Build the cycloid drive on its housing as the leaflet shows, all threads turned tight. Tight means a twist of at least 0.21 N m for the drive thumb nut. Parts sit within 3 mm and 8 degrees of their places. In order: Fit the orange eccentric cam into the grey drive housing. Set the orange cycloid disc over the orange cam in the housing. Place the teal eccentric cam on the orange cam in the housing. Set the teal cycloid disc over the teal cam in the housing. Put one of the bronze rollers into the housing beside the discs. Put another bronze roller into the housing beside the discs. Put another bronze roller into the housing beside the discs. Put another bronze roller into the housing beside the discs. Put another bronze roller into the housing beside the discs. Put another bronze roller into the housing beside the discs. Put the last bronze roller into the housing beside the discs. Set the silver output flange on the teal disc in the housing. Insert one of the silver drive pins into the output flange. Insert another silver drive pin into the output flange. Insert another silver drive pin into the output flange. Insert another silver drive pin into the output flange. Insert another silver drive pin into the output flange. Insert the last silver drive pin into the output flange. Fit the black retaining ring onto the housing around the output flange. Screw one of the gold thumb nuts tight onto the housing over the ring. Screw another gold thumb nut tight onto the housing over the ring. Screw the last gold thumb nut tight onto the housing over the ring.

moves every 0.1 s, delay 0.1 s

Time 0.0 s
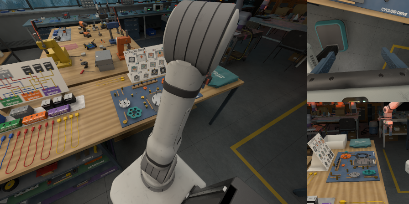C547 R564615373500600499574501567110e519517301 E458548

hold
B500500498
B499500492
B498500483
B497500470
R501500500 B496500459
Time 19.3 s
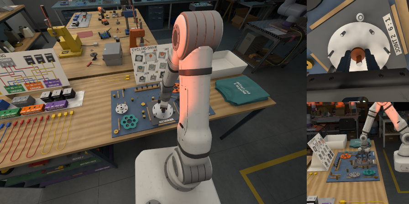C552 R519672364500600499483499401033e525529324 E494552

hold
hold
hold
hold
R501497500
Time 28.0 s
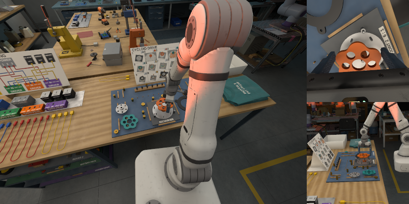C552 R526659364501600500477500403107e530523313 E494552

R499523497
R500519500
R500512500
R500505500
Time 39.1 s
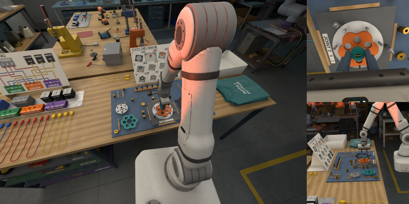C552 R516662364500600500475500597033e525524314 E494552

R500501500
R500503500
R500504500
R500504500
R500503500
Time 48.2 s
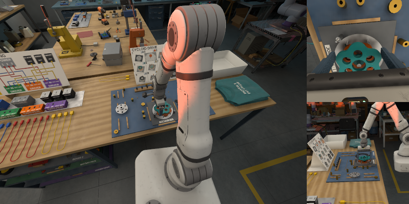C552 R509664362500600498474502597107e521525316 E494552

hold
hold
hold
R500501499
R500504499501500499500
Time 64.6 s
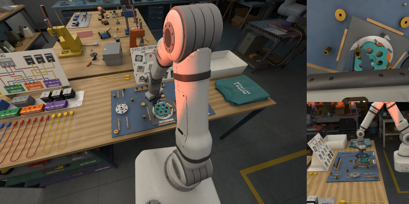C552 R502658368500600500576500565014e519525314 E494552

hold
hold
R500502500
R499504500
R499505500
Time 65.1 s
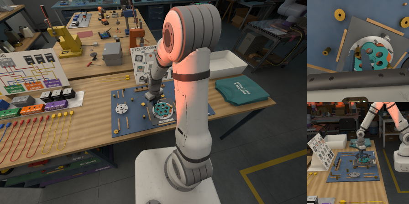C552 R502659368500600500576500565014e519525315 E494552

R500504500
hold
hold
hold
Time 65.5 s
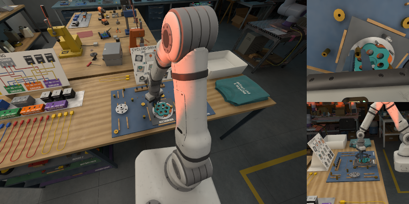C552 R502661368500600500576500565014e518526316 E494552

R500504499
R500508500
R500511500
R500512500
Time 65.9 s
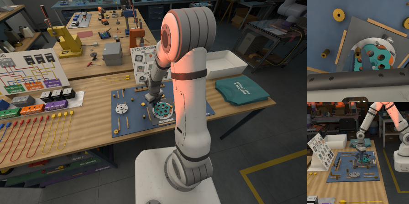C552 R502662368500600500576500564014e518527317 E494552

R501514499
R501514498
R501513498
hold
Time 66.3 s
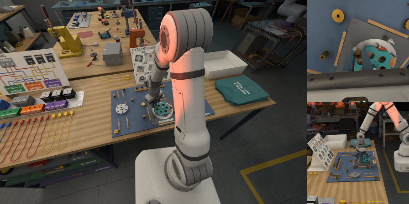C552 R501664368500600501576500564015e517528319 E494552

hold
R501509498
R501507498
R501505498
R501502498
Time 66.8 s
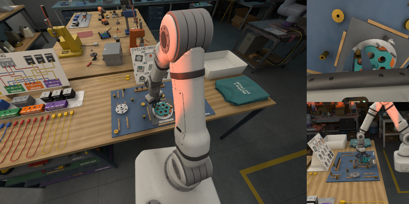C552 R501664368500600501576499564014e517528319 E494552

R501500498
R500499498
hold
hold
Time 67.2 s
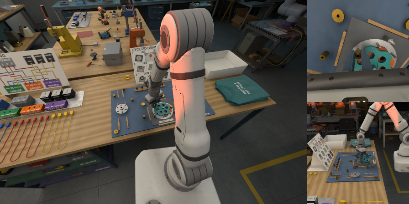C552 R501664368500600500576500564014e518527318 E494552

R500499498499500500510
hold
hold
hold
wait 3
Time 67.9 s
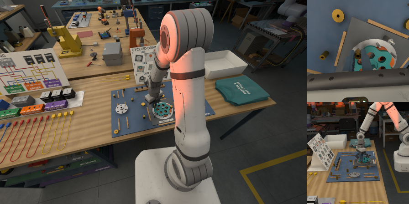C552 R501664368500600500576500564016e518527318 E494552

hold
hold
R501500500
hold
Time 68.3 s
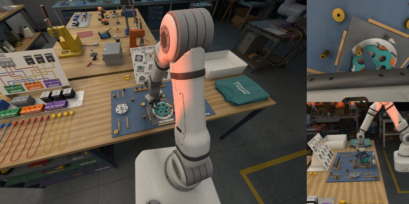C552 R501664368500600500576500564024e518527318 E494552

hold
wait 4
R500498500
R499497499
R495496495500501500500
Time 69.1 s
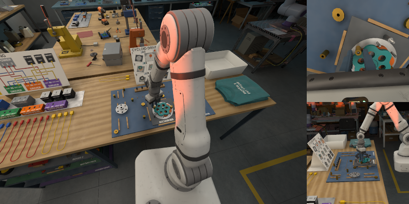C552 R502664368500600500576500564024e518527318 E494552

R490496490500502500500
R482497481500503500500
R474499473500504500500
R470502469500504500500
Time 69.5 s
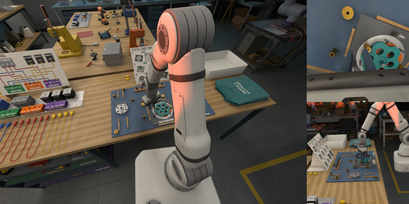C552 R496662362500600500579500562024e516526315 E494552

R471505470500504500500
R478506477499504500500
R486506486
R494504493500501501500
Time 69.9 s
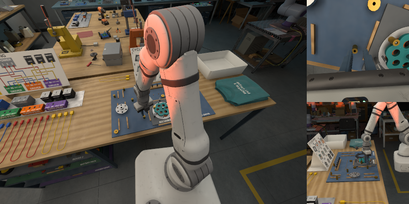C552 R485664351501600500582499557024e510525310 E494552

hold
hold
hold
R500505501
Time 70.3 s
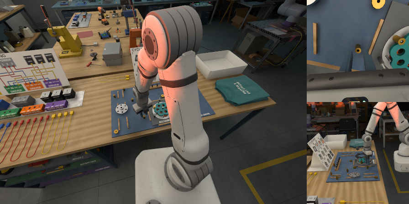C552 R484665349500600500582500557024e509525310 E494552

R500510500
R500512500
R500511500
hold
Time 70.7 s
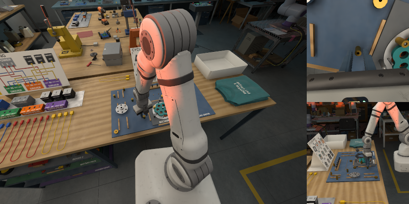C552 R484669349500600500582500557024e507527313 E494552

R500502500
hold
hold
R500500500500500500476
hold
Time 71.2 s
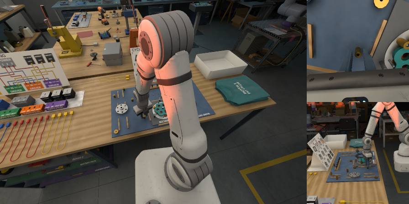C552 R484670350500600500582500557024e506528314 E494552

hold
hold
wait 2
R500495500
R502488500500502500500
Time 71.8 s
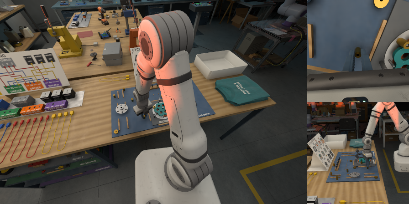C552 R484670350500600500582500557014e506528314 E494552

R507478501500508500500
R515469503500517500500
R526467506500529500500
R534470508500539500500
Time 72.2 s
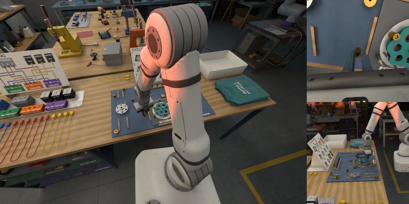C552 R488661350500600500589500546014e512523308 E494552

R536481508500541500500
R533493507499538499500
R523505505499528499500
R513513504500516499500
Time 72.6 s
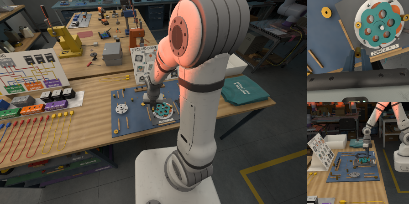C552 R502653354500600499600500490014e521519302 E494552

R506514502501507500500
R502511501
R500506500500500500500
hold
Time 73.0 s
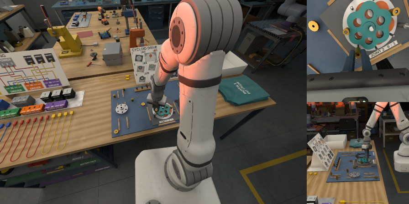C552 R505658355500600500597500475014e521521306 E494552

hold
hold
R500502499
R500504499
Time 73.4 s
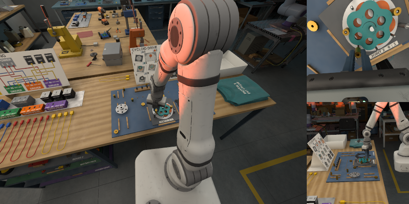C552 R505659355500600500597500475014e521521307 E494552

R500505499
R500504499
hold
hold
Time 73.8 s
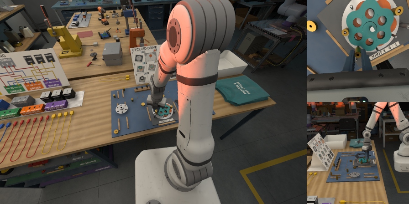C552 R505661354500600500597500475014e521522308 E494552

hold
R500504500
R500509500
R500511500
R500510500
